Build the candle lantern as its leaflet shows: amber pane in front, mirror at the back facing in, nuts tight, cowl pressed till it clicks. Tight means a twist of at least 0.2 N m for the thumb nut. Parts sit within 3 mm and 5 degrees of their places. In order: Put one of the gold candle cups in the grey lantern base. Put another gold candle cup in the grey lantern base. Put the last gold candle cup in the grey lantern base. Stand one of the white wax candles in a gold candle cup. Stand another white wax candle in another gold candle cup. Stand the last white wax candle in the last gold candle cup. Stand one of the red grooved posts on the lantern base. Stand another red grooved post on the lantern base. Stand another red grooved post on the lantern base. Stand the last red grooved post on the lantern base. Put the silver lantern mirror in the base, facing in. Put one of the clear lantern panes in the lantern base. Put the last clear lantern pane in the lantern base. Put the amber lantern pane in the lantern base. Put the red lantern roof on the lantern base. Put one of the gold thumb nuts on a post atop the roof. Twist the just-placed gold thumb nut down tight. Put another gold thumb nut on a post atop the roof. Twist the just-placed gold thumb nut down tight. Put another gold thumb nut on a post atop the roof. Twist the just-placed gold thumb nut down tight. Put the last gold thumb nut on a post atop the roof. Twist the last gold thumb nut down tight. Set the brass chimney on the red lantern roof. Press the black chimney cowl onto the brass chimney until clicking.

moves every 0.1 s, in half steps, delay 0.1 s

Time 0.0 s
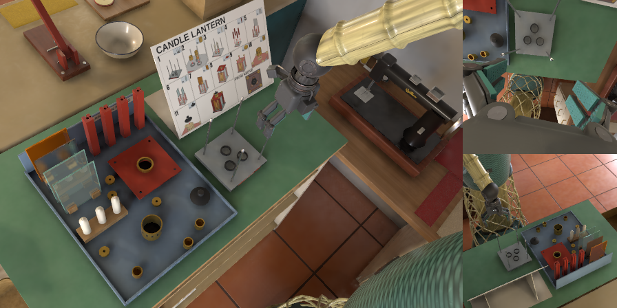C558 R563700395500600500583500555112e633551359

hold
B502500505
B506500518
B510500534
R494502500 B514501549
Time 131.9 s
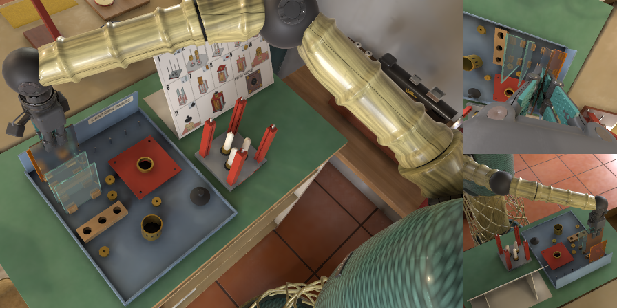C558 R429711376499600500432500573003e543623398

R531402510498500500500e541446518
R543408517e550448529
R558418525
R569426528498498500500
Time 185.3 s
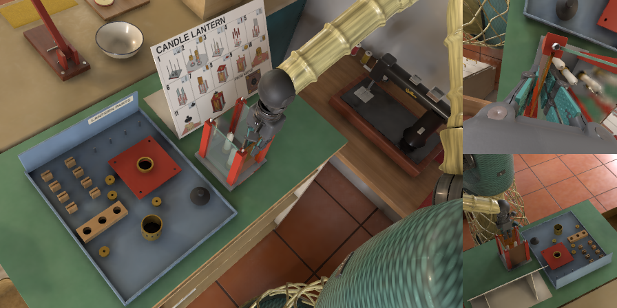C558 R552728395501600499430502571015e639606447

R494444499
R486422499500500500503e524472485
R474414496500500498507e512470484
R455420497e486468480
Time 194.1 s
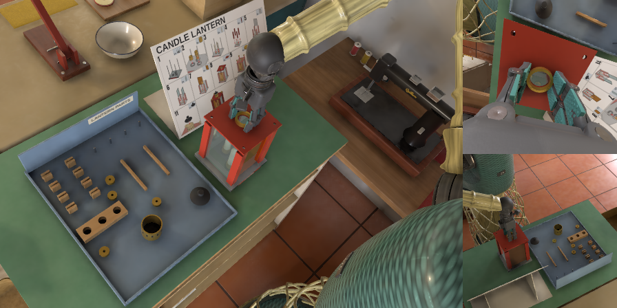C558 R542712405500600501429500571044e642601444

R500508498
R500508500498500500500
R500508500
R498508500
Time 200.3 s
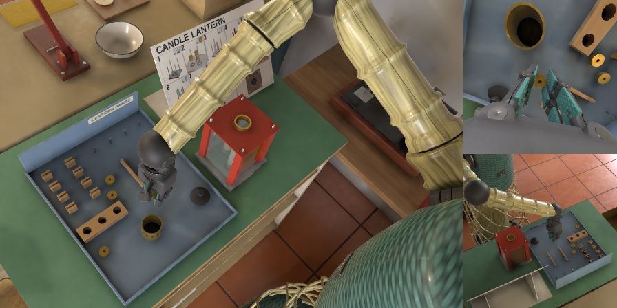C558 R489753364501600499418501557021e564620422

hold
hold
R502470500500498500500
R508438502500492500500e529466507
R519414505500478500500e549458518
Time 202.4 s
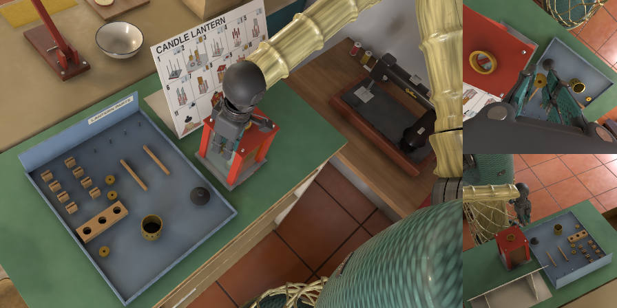C558 R530708379500600499455499411021e622611447

R548478516500440498500e560516515
R538498514500452498500
R529516509500466498500
R514520503500482500500
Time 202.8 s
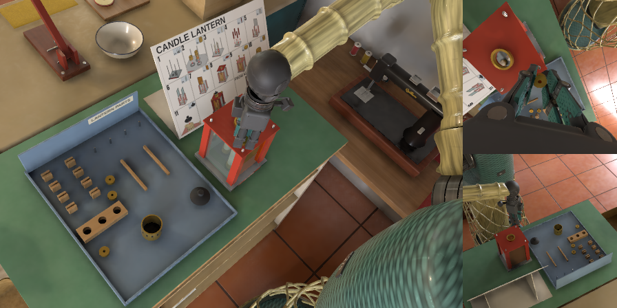C558 R540704383500600500497500400021e635615450

R504516501500494500500
R500508500
hold
hold
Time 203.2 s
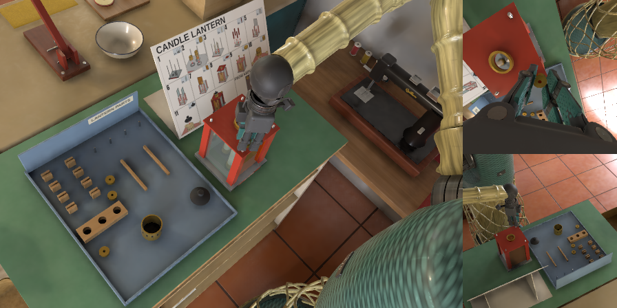C558 R542708384500600500505500400021e636617451

hold
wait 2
R499502498
R499506498
R498510500
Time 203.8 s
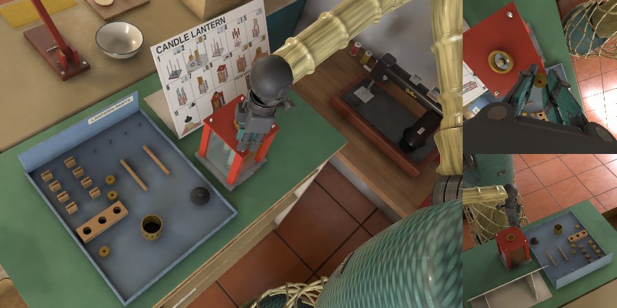C558 R542708384500600500505500400021e636617451

R496510499
R497510497
R499510498
R499510498
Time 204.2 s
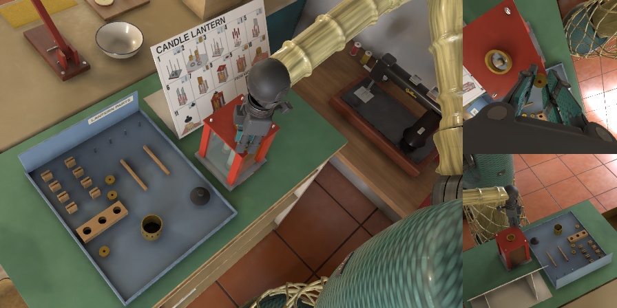C558 R541711384501600500505500400021e634618451

R500510498
R500510500
R500510500e497512503
R500510498
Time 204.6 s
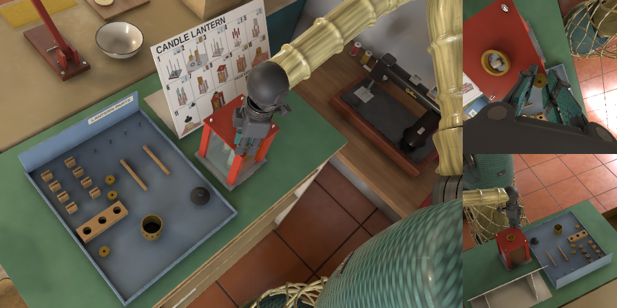C558 R541713384500600500505500400021e634618452

hold
hold
hold
R498500500500544500506
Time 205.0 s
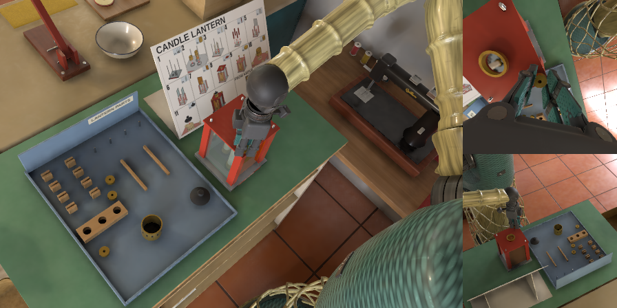C558 R542714384500600500505500400021e634620452

R498500500500586500500e496486493
R498500500500600500500
R500500500500602500500e496482491
R498498500500602500500
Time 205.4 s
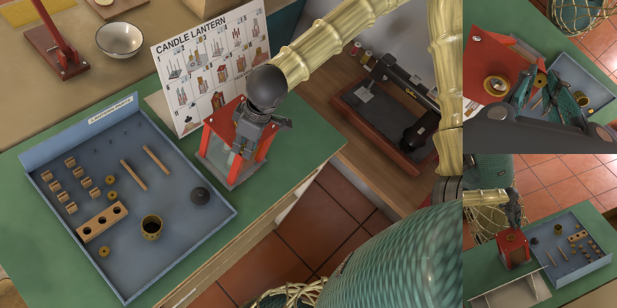C558 R541714384500600499446500416021e633617451

R498498500500600500500e496480491
R498498500500602500500
R498498500500602498500e496480491
R498498500500602498500
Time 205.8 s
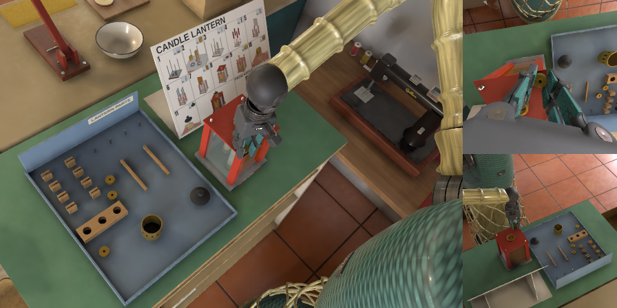C558 R541714384500600499402500478021e632612449

R498498500502602500500e495476488
R498498500502602500500
R498498500500602500500e495474486
R498498500500602498500
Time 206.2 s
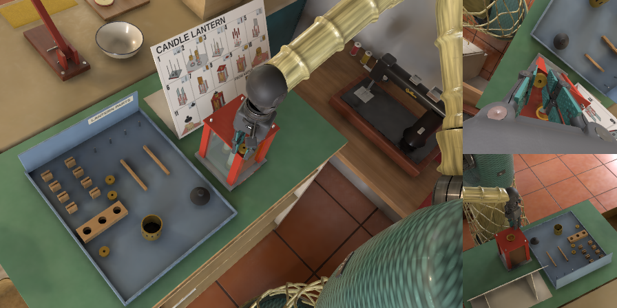C558 R541714384500600499421501562021e631606446

R498498500500602498500e492472484
R498498500500602500500
R498498500500600500500e494470482
R498498500502602500500e490470481
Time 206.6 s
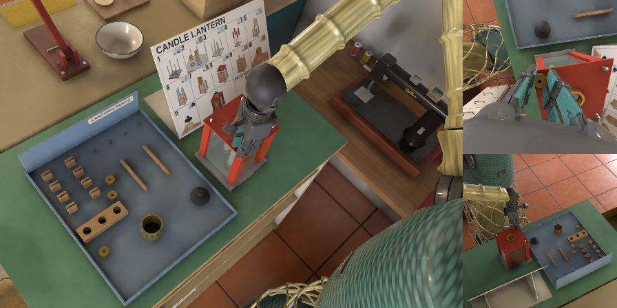C558 R541714384500600499478501598021e630601443

R498498500502602500500
R498498500500602500500e488464474
R496498499500604498500e488464474
R496498499500606500500
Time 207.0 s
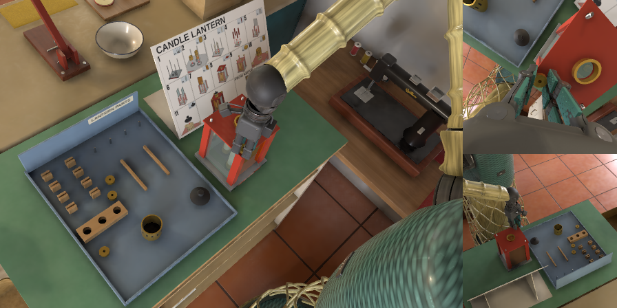C558 R541714384501600499553500585021e628593438

R496498499500608500500e486456466
R496498499502606500500e484458465
R496500499502606500500
R496500499500586500512e482460463
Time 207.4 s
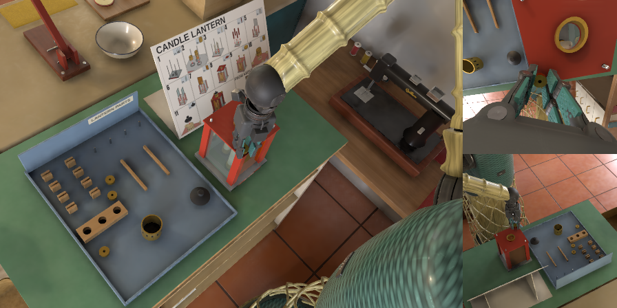C558 R541714384501600499600499508021e624582428

R496500499500508500500e499498498
R498500500500432500500e512532528
R501500502500400500500e517544539
R502500500500394500500e517544539
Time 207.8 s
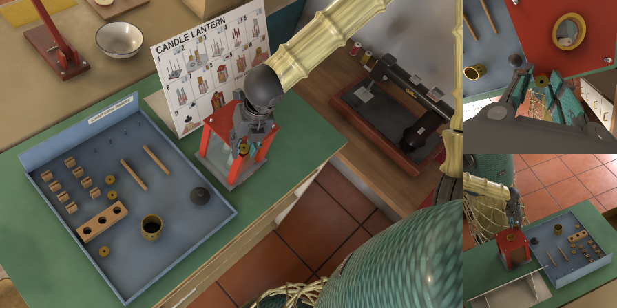C558 R541714384501600499593499537033e625586432

R500500498500392500500
R499500498500394500500e513540532
R499500498500396502500
R502502500500398502500e510538525
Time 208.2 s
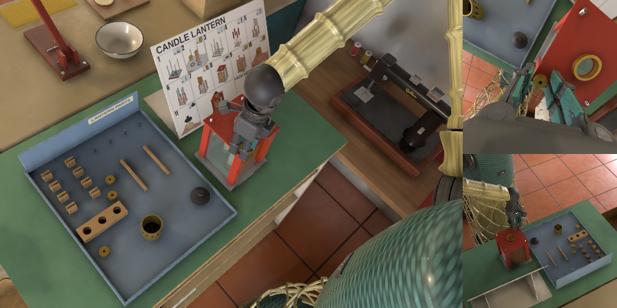C558 R541714384501600499545500589033e628593437

R500500500500400500500e510538525
R500500498500398500500
R499500498500398500500e506530518
R500498500500400500500
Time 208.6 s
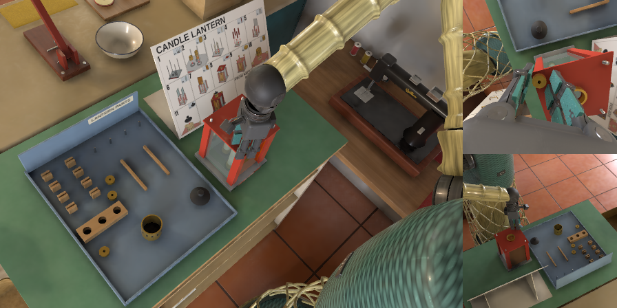C558 R541714384501600499469501595033e630600442

R500500500500400500500e506528516
R500500498500400500500
R500500498500400500500e504528516
R500500500500398500500
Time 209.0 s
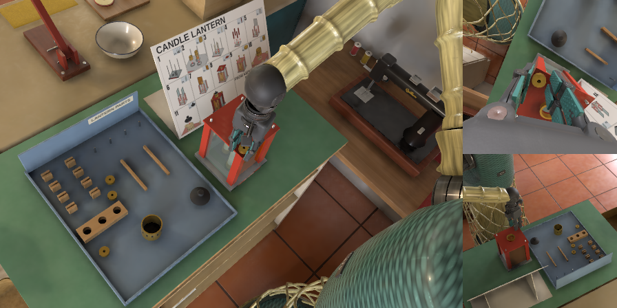C558 R541714384501600500411501546033e631606446

R498500500500398502500e505526512
R500500498500400500500
R500500498500400500500e503524511
R499500498500398500500
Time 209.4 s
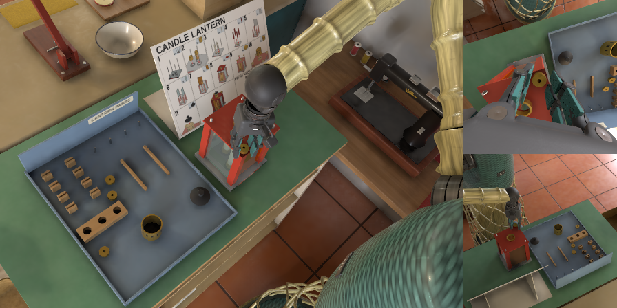C558 R541714384501600500404501471033e632611448

R500500500500398500500e503524511
R500500500498400500500
R500500500498400500500e504522509
R500500500500400500500
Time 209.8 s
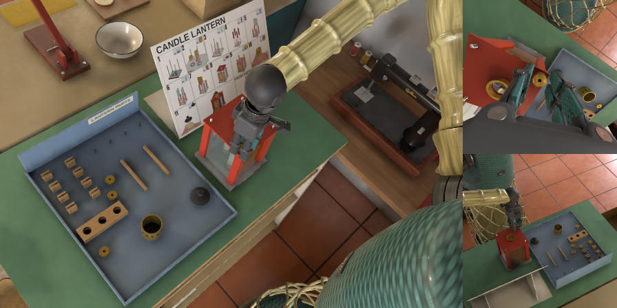C558 R541714384501600499452500412033e632616451

R500500498500408500500e502518507
R499500498500446500500
R498500500500482500500
hold
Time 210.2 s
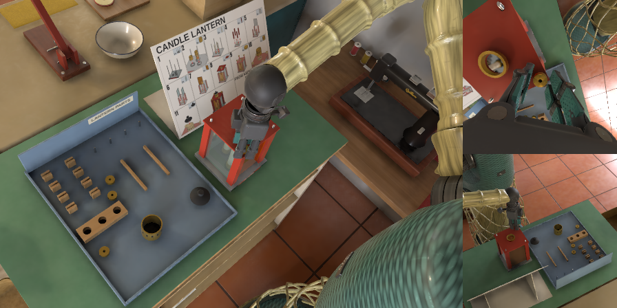C558 R541714384501600500504500400033e633620452

R500500498
R500500498500512500485
R500500500500548500500
R500500500500584500500e501486494
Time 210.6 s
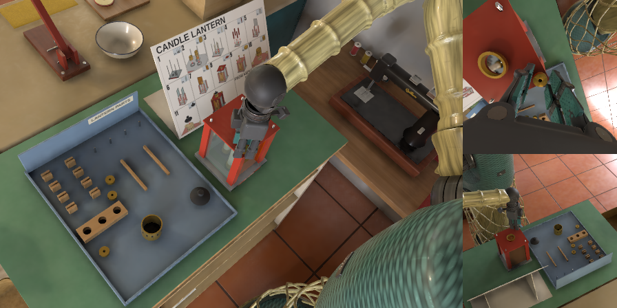C558 R541714384501600499488499401022e633619452

R498500500500600500500
R498500500500602500500e498482493
R498500500502602500495e496482493
R498500500502602500500
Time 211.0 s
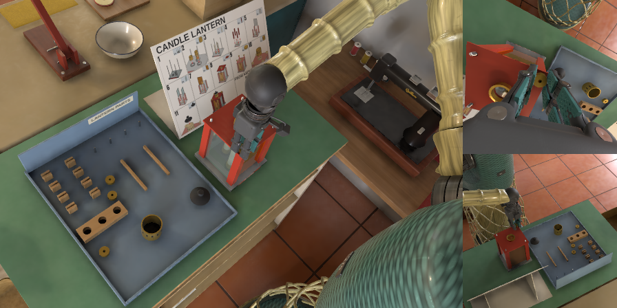C558 R541715384501600499429500430021e633616450

R498500500500600500500e498482491
R496500499500602500500
R496500499500602500500e493478488
R496500499502602500500e494478490
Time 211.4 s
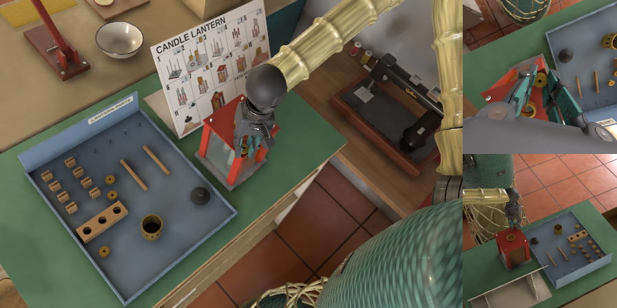C558 R541715384501600499401501510021e632610448

R496498499502602500500
R496498499500600500500e495474486
R496498499500602500500
R496498499500602500500e494474484
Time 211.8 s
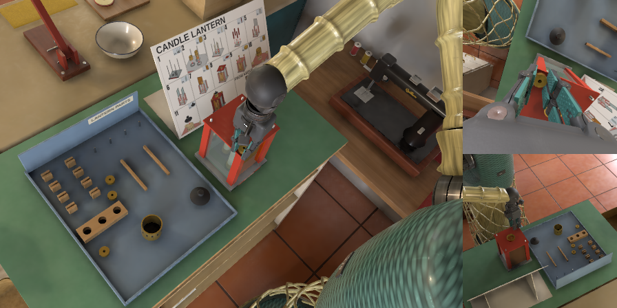C558 R541715384501600499437501577021e631604445

R496498499500600500500
R496498499500600500500e492470482
R496498499502602500500e490470481
R496498499502602500500
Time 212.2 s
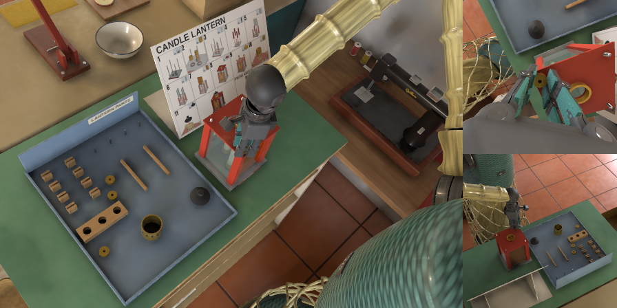C558 R541715384501600499509501600021e629598441

R496498499500602500500e489466477
R496498499500604500500e489466477
R496498499500606500500e487462470
R496498499502606500500e486458466
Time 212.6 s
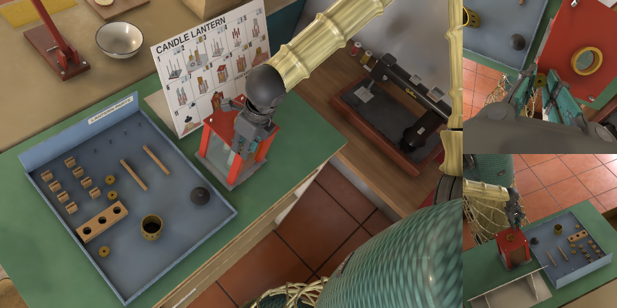C558 R541715384501600499571500570021e628592437

R496498499502606500500
R496498499500606500500e481452458
R496498499500584500512
R496498499500506500500e497498497
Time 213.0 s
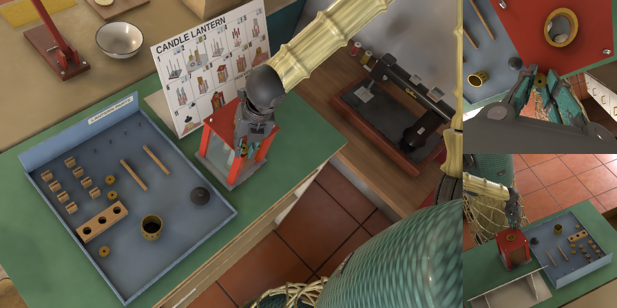C558 R541715384501600499600499499021e624583429

R496498499502430500500e511532530
R501502502500400500500
R501502502500394500500e516546537
R499500498500394500500
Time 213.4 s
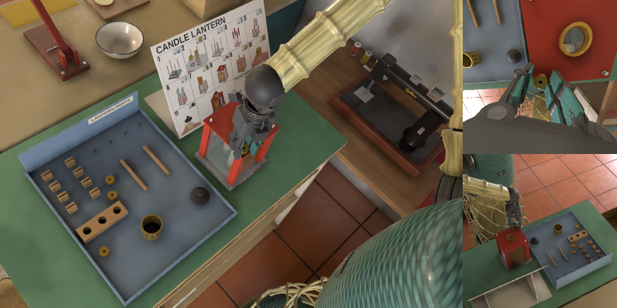C558 R541715384501600499589500546033e625586432

R499500498500396500500e513540530
R500500498500396500500
R502500500500398500500e510538525
R500500500500398500500
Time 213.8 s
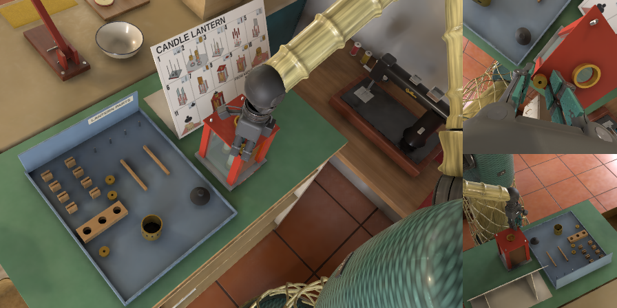C558 R541715384501600500528500596033e628595439

R499500498500400500500e507532520
R499500498500400500500
R500500500500398500500e508530518
R500500500500398500500
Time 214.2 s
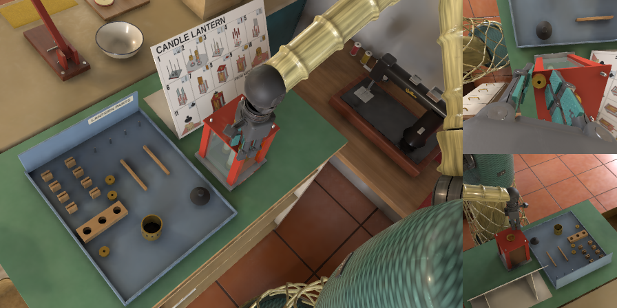C558 R541714384501600500452500588033e630602443

R500500500498400500500e506528516
R500500498500400500500
R500500498500400500500e505526514
R500500498500400500500
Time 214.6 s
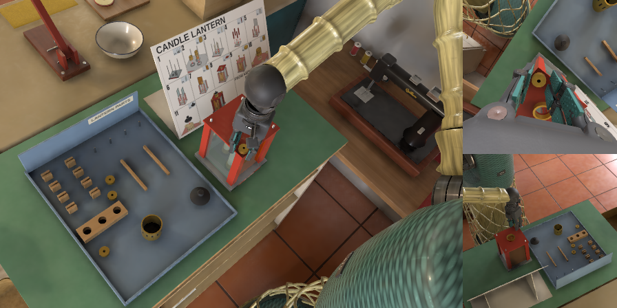C558 R541714384501600500402501520033e631610448

R500502500500400500500e505528514
R498500500500398500500
R500500500500398500500
R500500498498400500500e506522510
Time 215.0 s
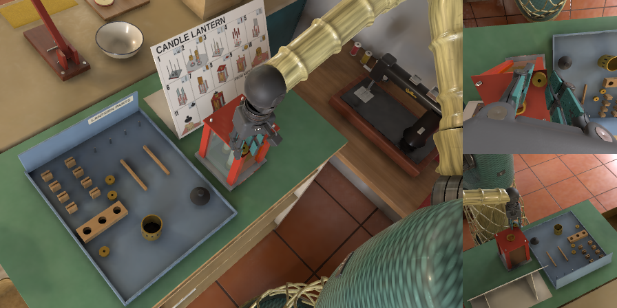C558 R541715384501600500412501453033e632614449

R500500498498400500500
R500500500500400502500e502520507
R500500500500400502500e506522510
R500500498500408500500
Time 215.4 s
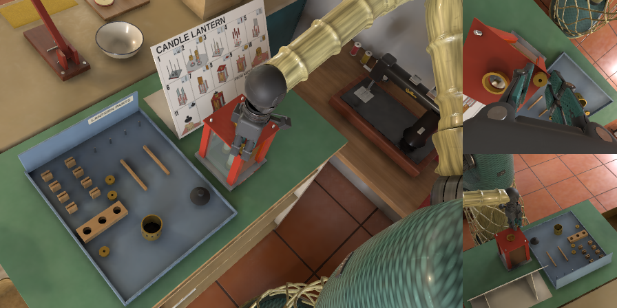C558 R541715384500600500470500405033e633618451

R498500500500446500500
hold
hold
R500498498500508500485
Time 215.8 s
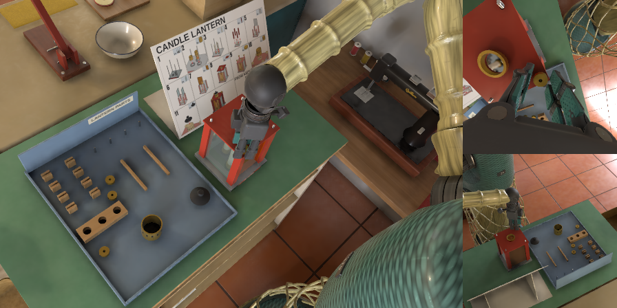C558 R541715384500600499503499400033e633620452

R500498498500544500500e499496498
R500500498500582500500
R498500500500598500500e498484493
R498500500500600500500
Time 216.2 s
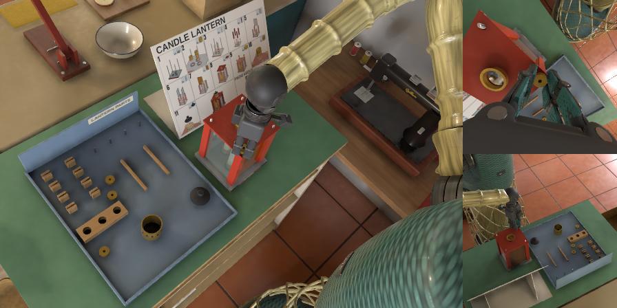C558 R541715384500600499461500408022e633618451

R498500500500602500496e496482491
R498500500500602498500e494484492
R498500500500600498500
R498500500502602500500e494478490
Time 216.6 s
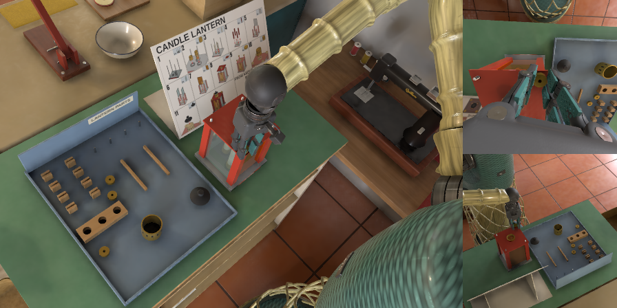C558 R541715384501600499408500461021e632615450

R496500499502602500500
R496500499500602500500e495478488
R496500499500600500500
R496500499500600500500e495474486
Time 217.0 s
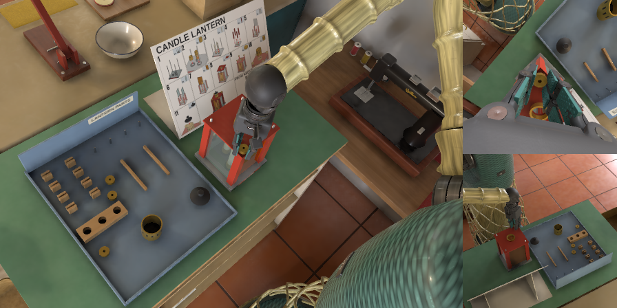C558 R541715384501600499407501537021e631609448

R496500499502602500500e495478488
R496500499502602500500
R496500499500600500500e494472484
R496500499500600500500e494472484
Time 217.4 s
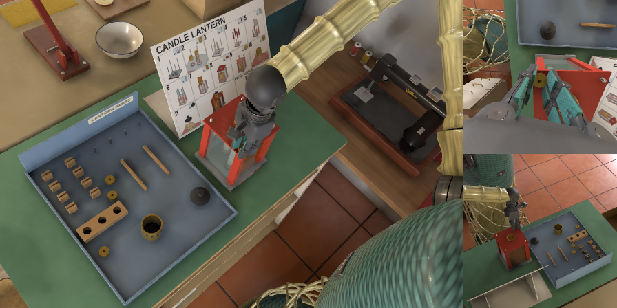C558 R541715384501600499460501592021e630604444

R496500499500602500500e492470482
R496500499502602500500e490468481
R496500499502602500500
R496500499500604500500e488462474
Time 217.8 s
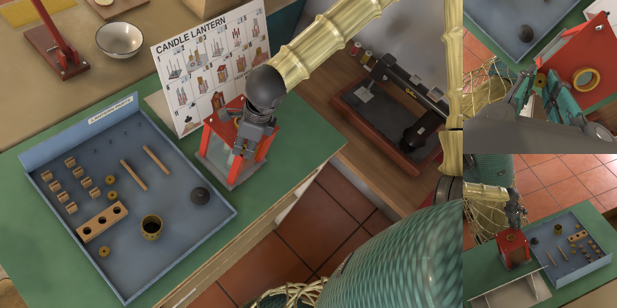C558 R541715384501600500536500593021e629597441

R496498499500606500500e488464472
R496498499500604500500e487460470
R496498499500606500500e484456465
R496498499502606500500e483454461
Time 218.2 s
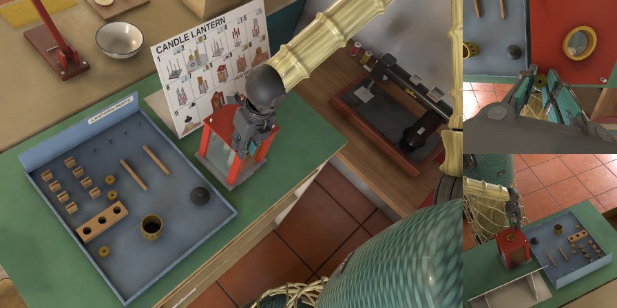C558 R541715384501600499592500538021e627589435

R496498499502590500512
R496498499500514500500e496492493
R498500500500436500500e510530527
R501502502500402500500e516544537
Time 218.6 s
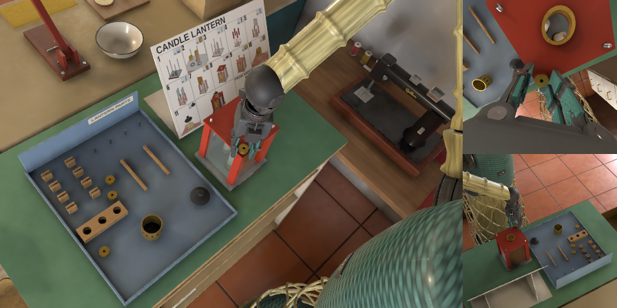C558 R541715383501600499600499506033e624583429

R501500502500394500500e516544535
R499500498500394500500e513542532
R499500496500394500500
R500500498500396500500e510538527
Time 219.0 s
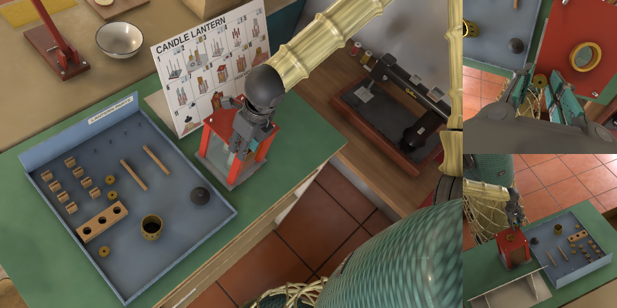C558 R541715384501600499557500582033e628594438

R500500500500396500500
R500502500500398500500e509534523
R499500498500400500500
R500500498500400500500e510532519
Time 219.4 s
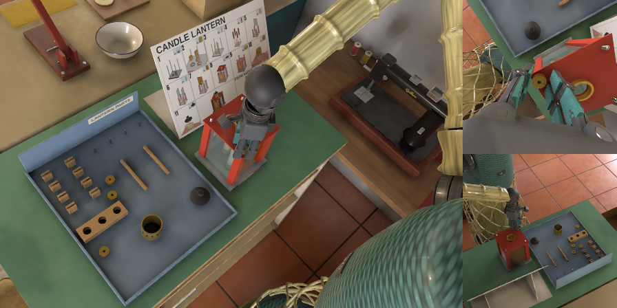C558 R541715384501600500491500600033e629600442

R500500500500398500500
R500500500500400500500e506528516
R498500500498400501500
R500500500498398500500e507526514
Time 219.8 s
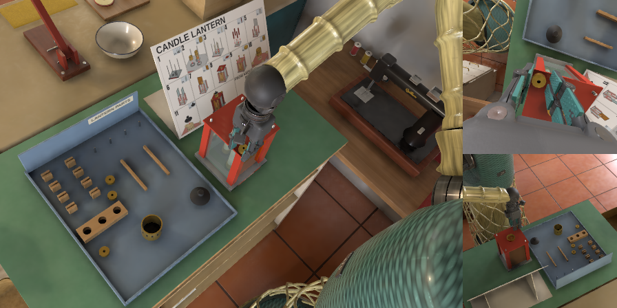C558 R541715384501600499418501557033e631608446

R500498498500398500500
R500500498500400500500e503526513
R500500500500400500500
R500502500500400502500e504522509
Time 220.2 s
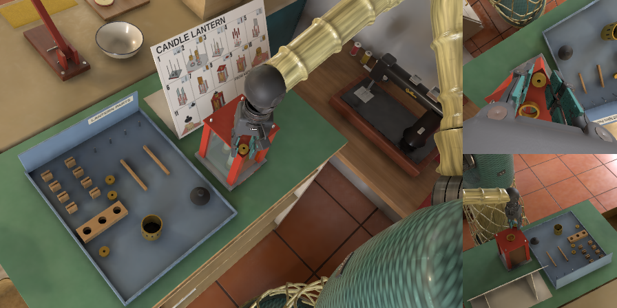C558 R541715384501600499400501492033e631612448

R500500498500400502500
R500500498500398500500e502522509
R498500500500398500500
R498500500500400500500e502520509
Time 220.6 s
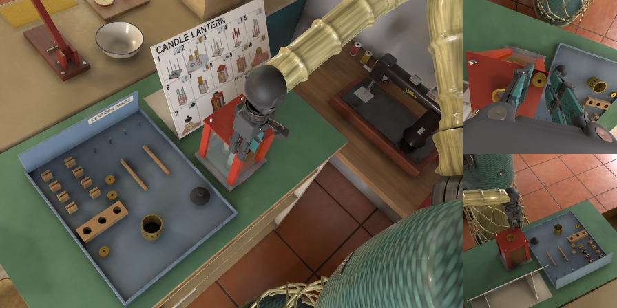C558 R541715384501600500435500424033e632616450

R500500500500400500500
R500500498500406500500e504520509
R500498498500442500500
R500500500500480500500
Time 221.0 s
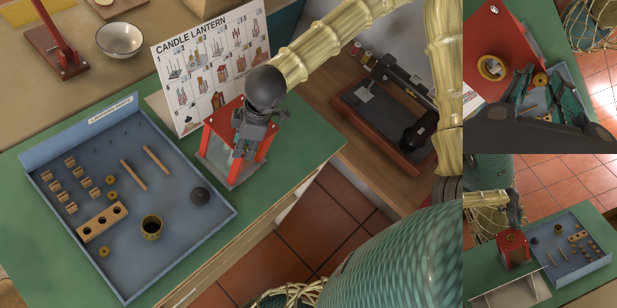C558 R541715384501600500499500400033e633620452

hold
hold
R499500498500544500485
R499500498500588500500e496484493
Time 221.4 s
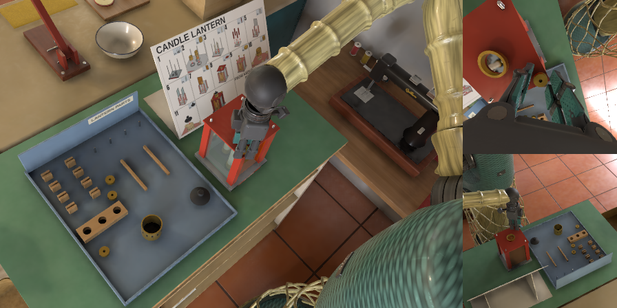C558 R541715384501600500499500400033e633621452

R500500498500600500500
R500500500500600500500e500484494
R500500498500602500500
R500500498500602500493e498482493
